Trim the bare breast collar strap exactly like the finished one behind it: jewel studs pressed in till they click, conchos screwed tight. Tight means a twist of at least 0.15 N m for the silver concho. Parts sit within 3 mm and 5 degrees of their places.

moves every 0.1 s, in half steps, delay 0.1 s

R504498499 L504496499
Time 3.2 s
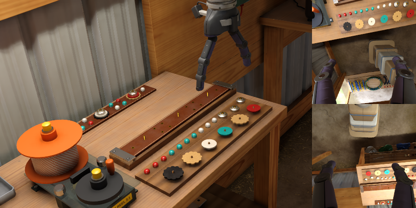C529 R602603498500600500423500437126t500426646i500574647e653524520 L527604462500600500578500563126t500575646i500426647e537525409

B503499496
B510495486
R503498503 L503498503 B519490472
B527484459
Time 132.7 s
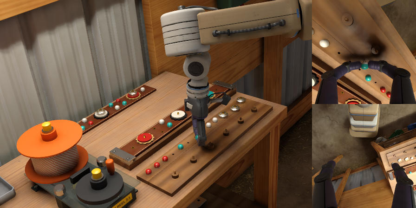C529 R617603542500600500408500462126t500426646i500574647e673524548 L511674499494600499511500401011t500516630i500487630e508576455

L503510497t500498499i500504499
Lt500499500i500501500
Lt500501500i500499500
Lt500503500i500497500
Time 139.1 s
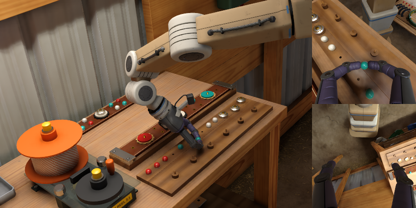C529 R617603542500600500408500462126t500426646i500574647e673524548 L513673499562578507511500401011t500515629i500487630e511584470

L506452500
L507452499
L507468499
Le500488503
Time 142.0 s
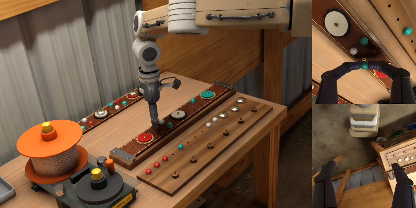C529 R617603542500600500408500462126t500426646i500574647e673524548 L480668518497600500512500401010t500515630i500487630e512575479

L503516500
L504512499
L503510497
L503506497
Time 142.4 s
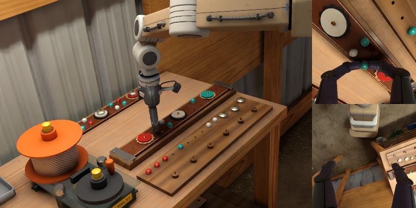C529 R617603542500600500408500462126t500426646i500574647e673524548 L480672518498600500512500401010t500515630i500487630e512577480

L504502499
hold
hold
Lt500497499i500505498
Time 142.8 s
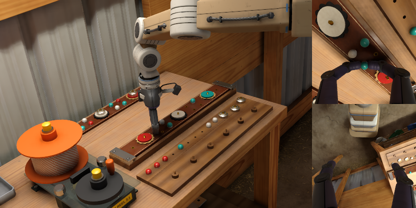C529 R617603542500600500408500462126t500426646i500574647e673524548 L480673518498600500512500401010t500515629i500487630e513578480

L504500499t500500501i500501500
Lt500502500i500498500
Lt500504500i500496500
L504496496t500504500
L504490496
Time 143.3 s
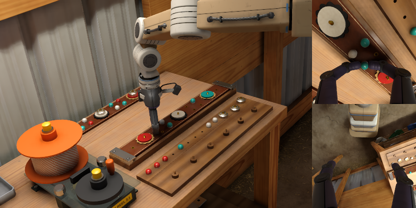C529 R617603542500600500408500462126t500426646i500574647e673524548 L480673519498600500512500401015t500517629i500486629e513578480

L503480497i500498501
L504472499t500494501i500504501
L504476499i500504501
L506484497i500505500
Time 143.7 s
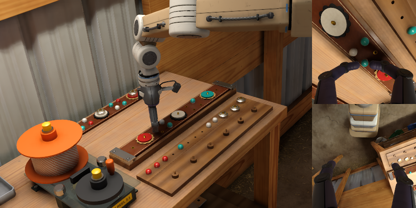C529 R617603542500600500408500462126t500426646i500574647e673524548 L480670519497600500512500401015t500516630i500485630e512576479

Lt500496500i500505500
Lt500497500i500505500
Lt500497500i500505500
L503498497t500496500i500505500
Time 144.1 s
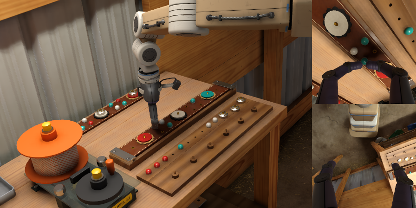C529 R617603542500600500408500462126t500426646i500574647e673524548 L480669518498600500512500401004t500511630i500491631e512575479

L503500497t500496500i500505500
L504504499t500496500i500503500
L504510499t500499499i500503498
L504520499t500492494i500514490
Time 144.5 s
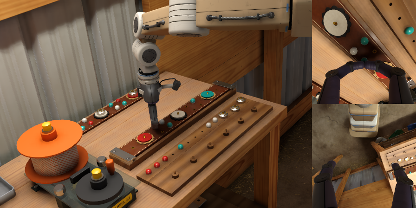C529 R617603542500600500408500462126t500426646i500574647e673524548 L480669518497600500512500401000t500508630i500494631e512576480

L503530497t500486490i500523483
L504536496t500483488i500526479
L504534496t500483491i500525482
L503532497t500484492i500525484
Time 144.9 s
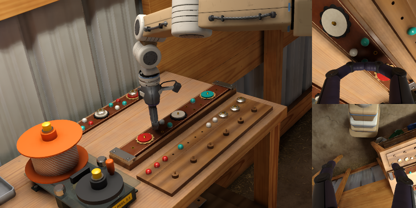C529 R618603541500600500408500462126t500426646i500574647e672524548 L480671518497600500512501401000t500507625i500495625e513577481

Lt500484493
L497500500500500500500
hold
Lt500484490i500525482
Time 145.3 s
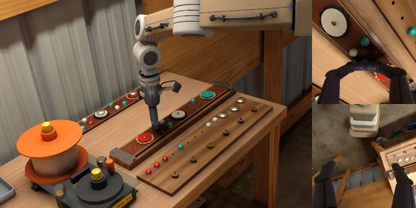C529 R618604542500600500408500462126t500426646i500574647e672524548 L480670519497600500512500401000t500507627i500496628e513577481

Lt500483489
L501506499i500525480
hold
L501504499t500484489i500524480
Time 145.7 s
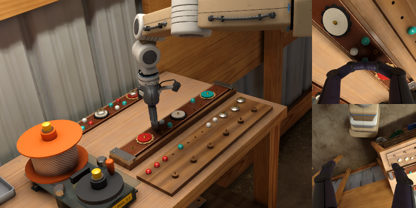C529 R617603542500600500408500462126t500426646i500574647e672524547 L480670519497600500512501401000t500507627i500496628e513577480

L503502497t500485489
L503500497i500523480
L504498496t500486489i500522481
L504496496
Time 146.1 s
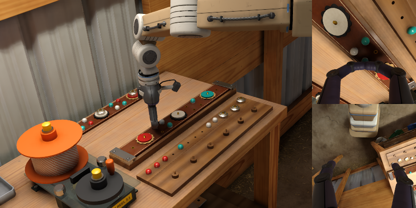C529 R617603542500600500408500462126t500426646i500574647e673524548 L480670519497600500512501401000t500507627i500496628e512577480

Lt500487489i500521481
L504494496500500497500t500495493i500512488
L506488495500502494500t500509501i500493499
L506478495500506494500t500518503i500479503
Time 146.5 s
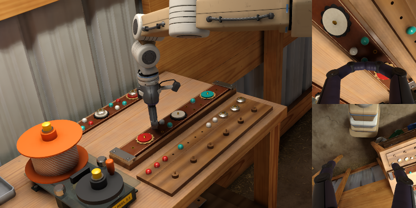C529 R617603542500600500408500462126t500426646i500574647e673524548 L480670518499600500512500401000t500509626i500497626e512576480

L506470492500510497500t500518504i500477505
L508476488500522500500t500511502i500484504
L508488482500532500500t500503501i500494502
L510496475500538500500t500499500
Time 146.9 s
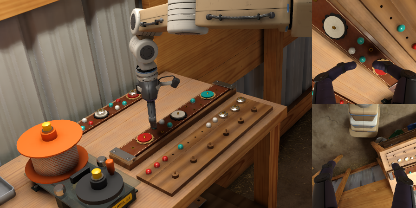C529 R617603542500600500408500462126t500426646i500574647e673524548 L481666516500600500497500400033t500526630i500476631e511574476

L511498471500538500500t500498500i500501500
L511496468500538500500t500498500i500502500
L511496468500538500500t500498500
L510496466500540500500
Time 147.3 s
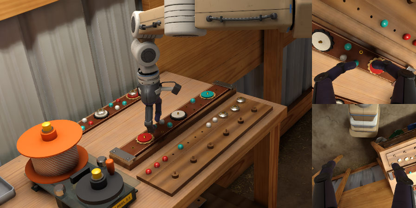C529 R617603542500600500408500462126t500426646i500574647e673524548 L482666510500600500470500405030t500523630i500477631e509572469

L510496469500540500500t500499500i500501499
L510496469500538500500t500499500
L510496469500538500500i500501499
L511496468500538500500t500498500i500502500
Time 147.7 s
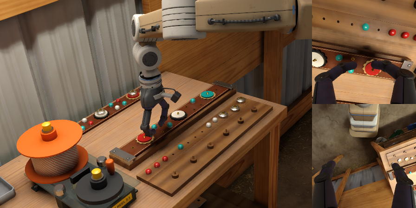C529 R617603542500600500408500462126t500426646i500574647e673524548 L483666504500600501445501416027t500522630i500478630e509571462

L511498468500540500500t500499500
L510496469500538500500
L508496468500538500500
L508496468499538501500
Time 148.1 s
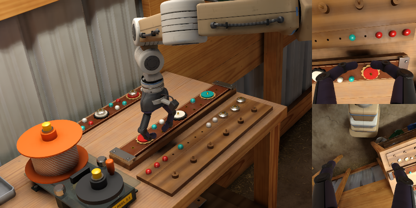C529 R617603542500600500408500462126t500426646i500574647e673524548 L485666498500600501425501434025t500521630i500480630e508571455

L511496468500540500500
L510496469500538500500
L510498469500538500500
L510496469500538500500
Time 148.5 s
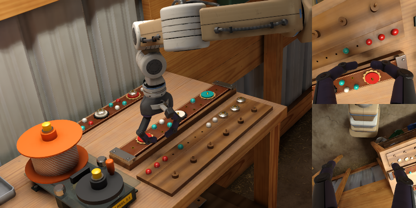C529 R617603542500600500408500462126t500426646i500574647e673524548 L486666492500600500410500457025t500521630i500480630e509572449

L511496468500540500500
L510496469500538500500
L508498471500538500500
L507504475500532500500
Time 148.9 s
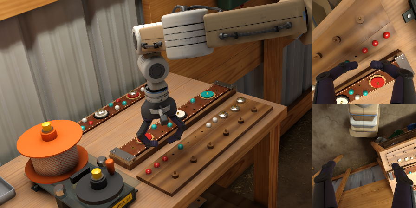C529 R617603542500600500408500462126t500426646i500574647e673524548 L487666486500600501401500484025t500521630i500480630e509573442

L507510480500526500500
L506508489
hold
L504496499499500501500
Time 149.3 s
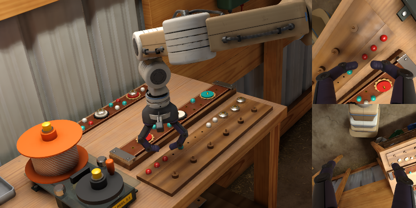C529 R617603542500600500408500462126t500426646i500574647e673524548 L488668483500600500400500495025t500521630i500480630e510574440

hold
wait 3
L501496499
L500496500
hold
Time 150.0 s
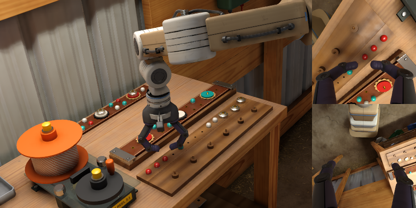C529 R617603542500600500408500462126t500426646i500574647e673524548 L488668483500600500400500495025t500521630i500480630e510574441

hold
hold
L503516497
L503534494
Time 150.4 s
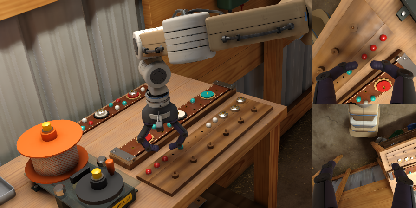C529 R617603542500600500408500462126t500426646i500574647e673524548 L488669484500600500400500495025t500521630i500480630e510574441

L503538494
L503528497t500496500i500505500
L504518499
L504510499t500496500i500505500
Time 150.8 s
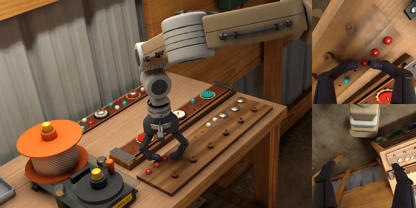C529 R617603542500600500408500462126t500426646i500574647e673524548 L488676483500600500400500495019t500519630i500483630e509575444

Lt500497500i500505500
L501500499
L501500499t500497500i500505500
Lt500501500i500500501
Lt500499499i500504498
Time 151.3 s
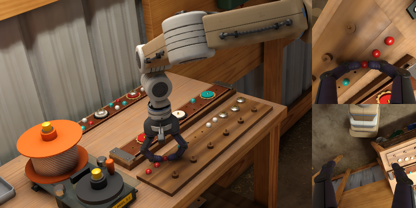C529 R617603542500600500408500462126t500426646i500574647e673524548 L488677483500600500400500495014t500517630i500486630e509575444

Lt500497498i500507496
Lt500495497i500509495
L503492497t500495498i500508496
L504484499i500508497
L504466504t500495498
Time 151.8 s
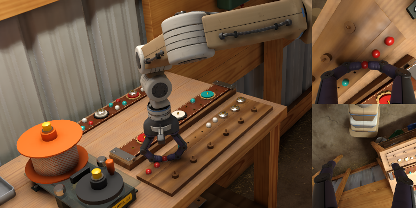C529 R617603542500600500408500462126t500426646i500574647e673524548 L488676483500600500400500495011t500516628i500488629e509575443

L504450513
L502448528t500494498i500509496
L499456547
L498474566
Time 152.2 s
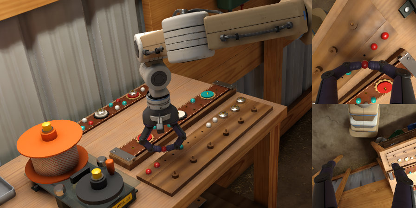C529 R617603542500600500408500462126t500426646i500574647e673524548 L487668487500600500400500495011t500515629i500488630e509573446

L499488582
L500496589
L501498584
L500502568
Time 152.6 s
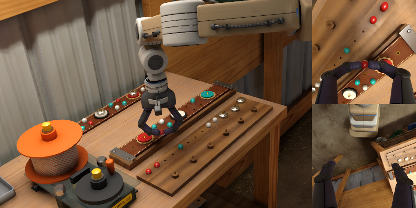C529 R617603542500600500408500462126t500426646i500574647e673524548 L487666504500600499400500495011t500515629i500488630e509572463

L501506548
L502504526
L502500509
hold
